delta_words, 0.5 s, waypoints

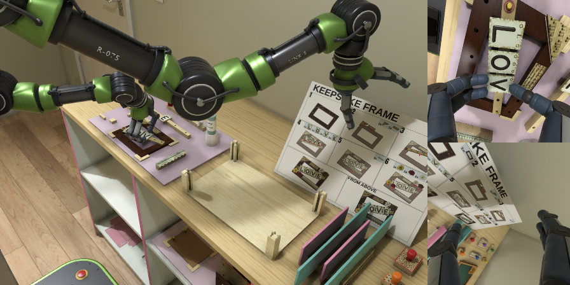R 383 442 757, 69 71 16, 69 -71 16, 126, tips 0 -75 146, 12 74 147, -12 74 147. L -228 743 1035, 0 100 1, 49 -1 87, 31, tips 0 24 129, 12 -23 130, -12 -24 131. Base. Camera 769, 0 60 80, 100 -1 0

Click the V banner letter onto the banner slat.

R right 0i500500500m500500500 L left 1 down 2 tipaway 0 open 12t500507501i500494500m500494500 B500500500
